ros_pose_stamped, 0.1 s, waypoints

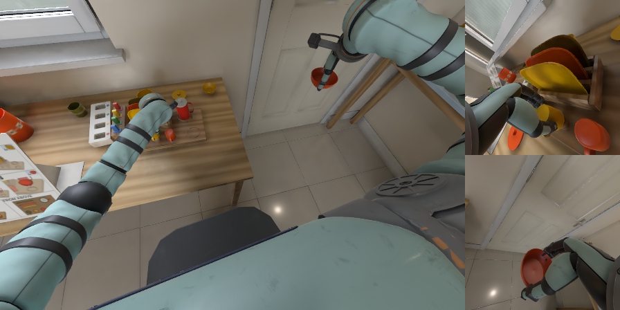R 414 -410 342, 0 0 -100, 70 -72 0, 64, tips 13 0 105, 18 77 106, 3 76 105. L 588 130 89, 1 2 -100, -65 -76 -2, 29, tips 13 -18 105, 18 -59 105, 4 -60 105. Base. Camera 117 -25 650, 42 -18 -89, -33 -94 4
right_pose: {position: {x: 0.4140, y: -0.4099, z: 0.3423}, orientation: {x: -0.927, y: -0.375, z: 0.001, w: 0.001}}
right_gripper: {position: 0.0636}
right_thumb: {thumb_x: 0.0126, thumb_y: 0.0003, thumb_z: 0.1049}
right_index: {index_x: 0.0176, index_y: 0.0772, index_z: 0.1055}
right_middle: {middle_x: 0.0029, middle_y: 0.0759, middle_z: 0.1049}
left_pose: {position: {x: 0.5878, y: 0.1302, z: 0.0885}, orientation: {x: -0.938, y: 0.348, z: 0.000, w: 0.011}}
left_gripper: {position: 0.0287}
left_thumb: {thumb_x: 0.0132, thumb_y: -0.0183, thumb_z: 0.1045}
left_index: {index_x: 0.0181, index_y: -0.0590, index_z: 0.1052}
left_middle: {middle_x: 0.0038, middle_y: -0.0602, middle_z: 0.1048}
base: {forward: 0.0000, left: 0.0000, turn_left: 0.000}

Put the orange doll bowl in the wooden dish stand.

right_pose: {position: {x: 0.4138, y: -0.4102, z: 0.3423}, orientation: {x: -0.927, y: -0.375, z: 0.001, w: 0.001}}
right_gripper: {position: 0.0484}
right_thumb: {thumb_x: 0.0125, thumb_y: 0.0083, thumb_z: 0.1057}
right_index: {index_x: 0.0170, index_y: 0.0742, index_z: 0.1068}
right_middle: {middle_x: 0.0032, middle_y: 0.0730, middle_z: 0.1054}
left_pose: {position: {x: 0.5880, y: 0.1299, z: 0.0697}, orientation: {x: -0.934, y: 0.356, z: 0.000, w: 0.014}}
left_gripper: {position: 0.0143}
left_thumb: {thumb_x: 0.0140, thumb_y: -0.0311, thumb_z: 0.1016}
left_index: {index_x: 0.0174, index_y: -0.0529, index_z: 0.1040}
left_middle: {middle_x: 0.0042, middle_y: -0.0554, middle_z: 0.1032}
base: {forward: -0.0002, left: -0.0008, turn_left: -0.001}
